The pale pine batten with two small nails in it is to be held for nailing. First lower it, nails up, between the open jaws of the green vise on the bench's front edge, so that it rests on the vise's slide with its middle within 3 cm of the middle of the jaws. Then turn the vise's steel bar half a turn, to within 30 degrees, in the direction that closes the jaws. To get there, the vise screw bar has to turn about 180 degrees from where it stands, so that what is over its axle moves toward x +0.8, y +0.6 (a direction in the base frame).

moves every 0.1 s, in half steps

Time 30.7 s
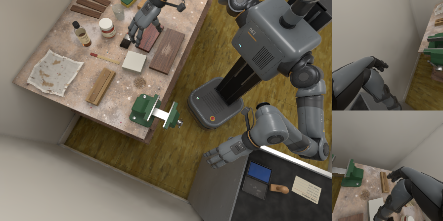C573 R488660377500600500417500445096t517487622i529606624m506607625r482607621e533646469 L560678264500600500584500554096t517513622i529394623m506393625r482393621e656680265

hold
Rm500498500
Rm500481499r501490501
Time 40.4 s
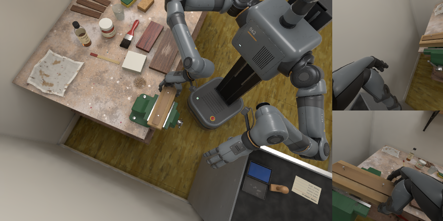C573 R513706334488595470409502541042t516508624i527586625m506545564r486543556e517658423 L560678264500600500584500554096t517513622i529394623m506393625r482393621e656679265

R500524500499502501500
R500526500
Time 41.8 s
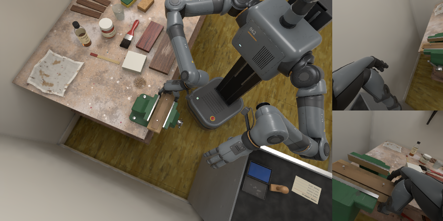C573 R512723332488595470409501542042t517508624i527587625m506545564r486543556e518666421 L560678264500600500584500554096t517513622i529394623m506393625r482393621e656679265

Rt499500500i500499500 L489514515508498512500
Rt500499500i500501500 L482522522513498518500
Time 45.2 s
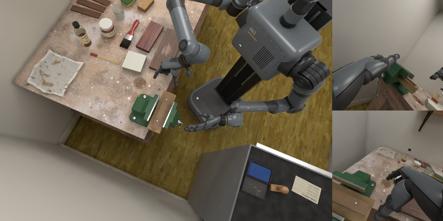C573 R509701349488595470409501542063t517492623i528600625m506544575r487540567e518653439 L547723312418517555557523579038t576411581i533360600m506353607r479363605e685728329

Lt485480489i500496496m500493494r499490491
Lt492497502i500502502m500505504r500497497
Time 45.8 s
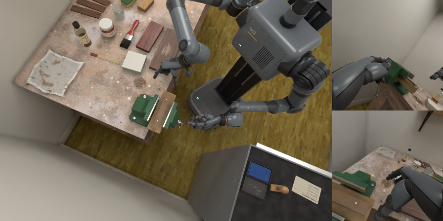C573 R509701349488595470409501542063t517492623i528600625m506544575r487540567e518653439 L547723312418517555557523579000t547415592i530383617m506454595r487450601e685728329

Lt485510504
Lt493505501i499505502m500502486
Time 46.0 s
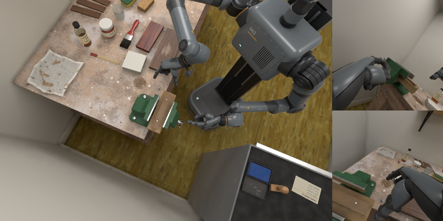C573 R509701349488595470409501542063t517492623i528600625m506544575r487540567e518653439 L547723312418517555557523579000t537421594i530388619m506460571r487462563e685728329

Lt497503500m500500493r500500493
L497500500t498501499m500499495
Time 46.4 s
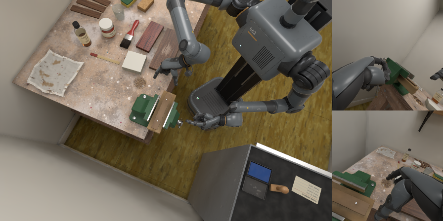C573 R509701349488595470409501542063t517492623i528600625m506544575r487540567e518653439 L545723312418516555557524579000t535423594i530390620m506459565r487463560e684729329

L469498498t500500501
L462500494501500501500
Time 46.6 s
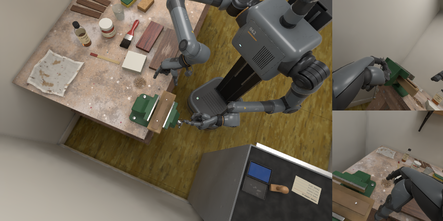C573 R509701349488595470409501542063t517492623i528600625m506544575r487540567e518653439 L541723312418516555557523579000t535423595i530390620m506459565r487463559e681730329

L460500488
L464502481501498501500
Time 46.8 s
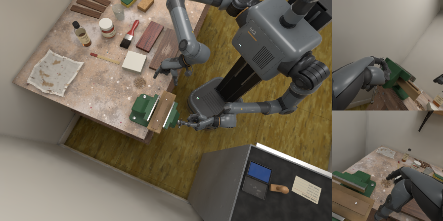C573 R509701349488595470409501542063t517492623i528600625m506544575r487540567e518653439 L537723310418515555557523579000t535423595i530390620m506459565r487463559e676732328

L475510472
L482518465
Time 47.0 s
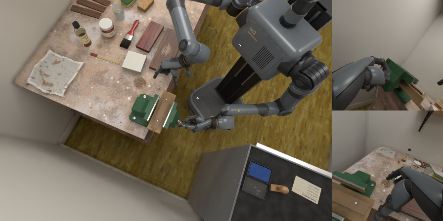C573 R509701349488595470409501542063t517492623i528600625m506544575r487540567e518653439 L534724307417514554556524579000t535423595i529393621m506459565r487463559e673732326

L485528462
L486534464i500497499
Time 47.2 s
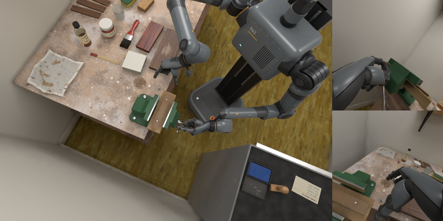C573 R509701349488595470409501542063t517492623i528600625m506544575r487540567e519653439 L533727304417514554556524579000t535423595i529393621m506459565r487463559e672731321

L488540468i500496499
L490546477
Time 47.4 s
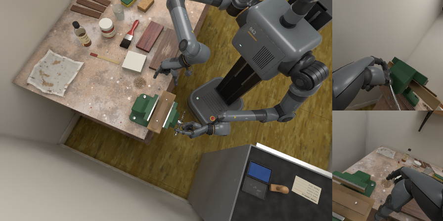C573 R509701349488595470409501542063t517492623i528600625m506544575r487540567e519653439 L532730302417514555556524579000t535423595i529392621m506459565r487463559e671731317

L494550484
L498550491i500497499
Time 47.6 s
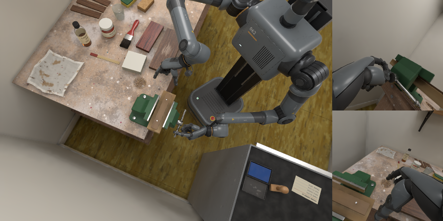C573 R509701349488595470409501542063t517492623i528600625m506544575r487540567e519653439 L530736300417514554556524579000t535423595i530389620m506459565r487463559e670730314

L501552501
L505552509
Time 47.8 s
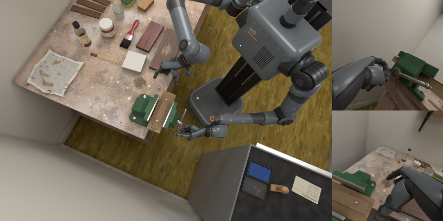C573 R509701349488595470409501542063t517492623i528600625m506544575r487540567e518653439 L531741300417514554556524579000t535423595i530386619m506459565r487463559e669729312

L509548516i500501501
L510544523i500503501
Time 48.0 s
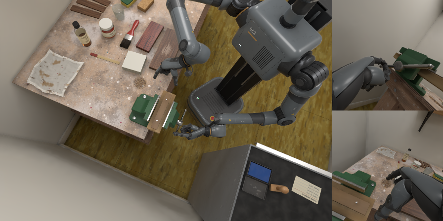C573 R509701349488595470409501542063t517492623i528600625m506544575r487540567e518653439 L531745302417514554556524579000t535423595i530385619m506459565r487463559e669729312

L514540531i500505502
L516536536i499506502
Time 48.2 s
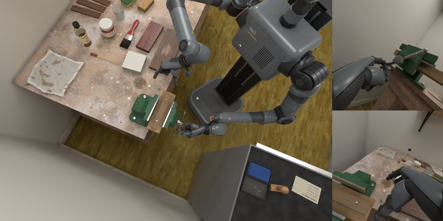C573 R509701349488595470409501542063t517492623i528600625m506544575r487540567e518653439 L532748304417514554556524579000t535423595i530385619m506459565r487463559e670730313

L518528541
L519518545i499507503
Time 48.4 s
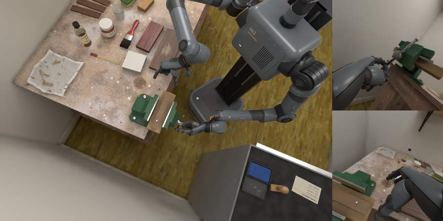C573 R509701349488595470409501542063t517492623i528600625m506544575r487540567e518653439 L534751309417514554556524579000t535423595i530386619m506459565r487463559e671730316

L520508549
L520502549i499507503
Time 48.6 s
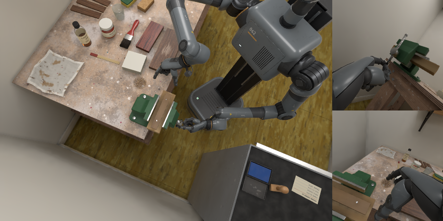C573 R509701349488595470409501542063t517492623i528600625m506544575r487540567e518653439 L536752314417514554556523580000t535423595i530387619m506459565r487463559e673731320

L516496542i499508503
L511496530i499508503
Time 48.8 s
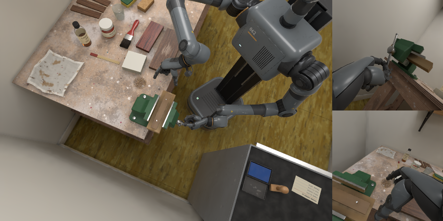C573 R509701349488595470409501542063t517492623i528600625m506544575r487540567e518653439 L538751317417514554556523580000t535423595i530390621m506459565r487463559e675731324

L511496509i499507502
L515500489
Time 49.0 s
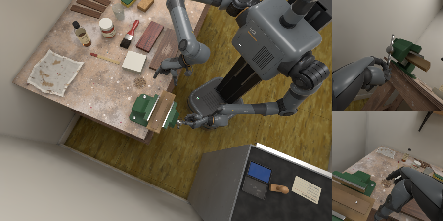C573 R509701349488595470409501542063t517492623i528600625m506544575r487540567e518653439 L539751318417515554556523580000t535423595i529394622m506459565r487463559e676731325

L525500477
L537500475i500497499
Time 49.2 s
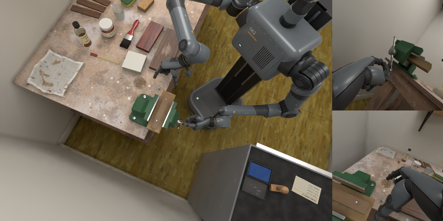C573 R509701349488595470409501542063t517492623i528600625m506544575r487540567e519653439 L542751315417515554556523579000t535423595i529395622m506459565r487463559e678730322

L553498487i501495499
L563496505
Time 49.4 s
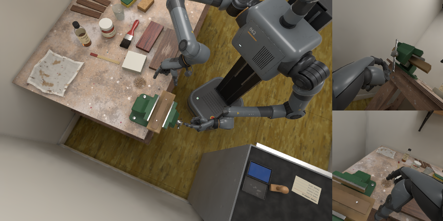C573 R509701349488595470409501542063t517492623i528600625m506544575r487540567e519653439 L548751314417515554556523580000t535423595i529391621m506459565r487463559e683727320

L563490522i500497499
L555490531
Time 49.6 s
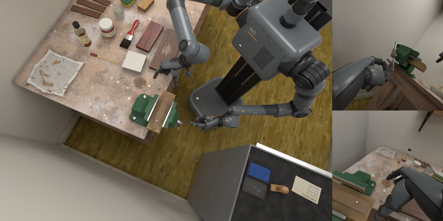C573 R509701349488595470409501542063t517492623i528600625m506544575r487540567e519653439 L555750317417515554556523580000t535423595i529390621m506459565r487463559e690725322

L540492526
L524494518500502500500
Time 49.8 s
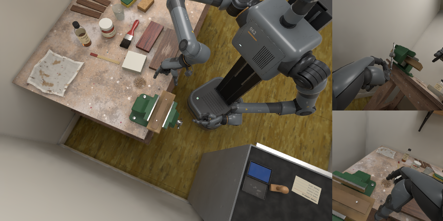C573 R509701349488595470409501542063t517492623i528600625m506544575r487540567e518653439 L559749320417515554556523580000t535423595i530390621m506459565r487463559e694723324

L511498509
hold
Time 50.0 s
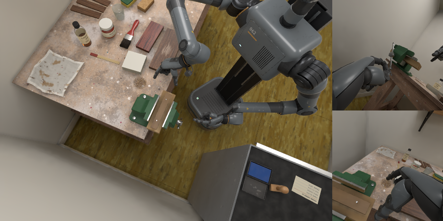C573 R509701349488595470409501542063t517492623i528600625m506544575r487540567e518653439 L560749320417515554556523579000t535423595i530390621m506459565r487463559e696722324

L500500500
hold
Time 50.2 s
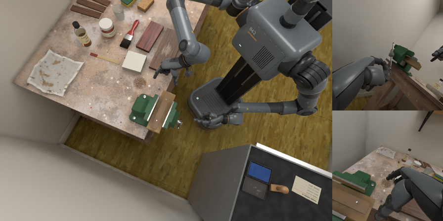C573 R509701349488595470409501542063t517492623i528600625m506544575r487540567e518653439 L560749320418515555557523579000t535423595i530390621m506459565r487463559e696722324

hold
hold
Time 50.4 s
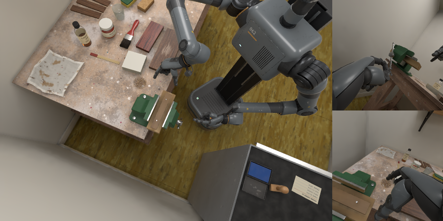C573 R509701349488595470409501542063t517492623i528600625m506544575r487540567e518653439 L560749320418515555557523579000t535423595i530390621m506459565r487463559e696722324

hold
hold
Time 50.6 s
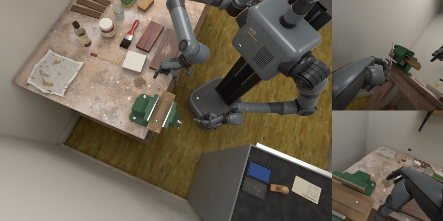C573 R509701349488595470409501542063t517492623i528600625m506544575r487540567e518653439 L560749320418515555557523579000t535423595i530390621m506459565r487463559e696722324

hold
hold
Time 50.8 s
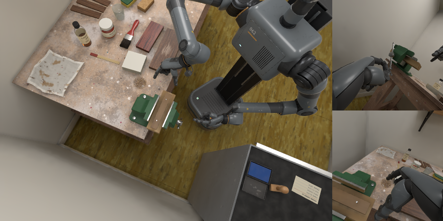C573 R509701349488595470409501542063t517492623i528600625m506544575r487540567e518653439 L560749320418515555557523579000t535423595i530390621m506459565r487463559e696722324

done
